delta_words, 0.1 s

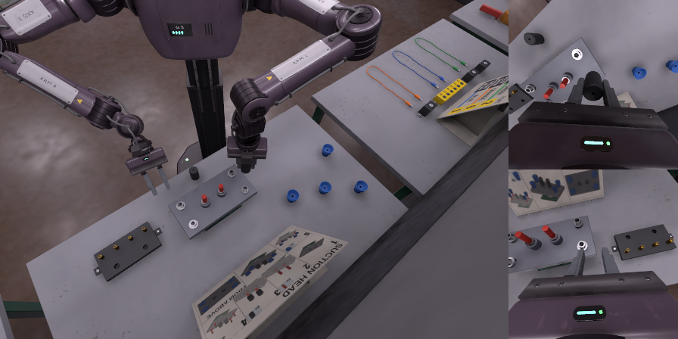R -249 765 338, 36 67 -64, -87 0 -49, 32. L 19 713 406, 0 100 0, 100 0 -1, 33. Base. Camera 923, 6 88 48, 100 -6 0

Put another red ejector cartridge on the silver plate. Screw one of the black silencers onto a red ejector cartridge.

R left 1 tipaway 0 L left 45 up 2 near 25 cw 5 close 33 B500500500
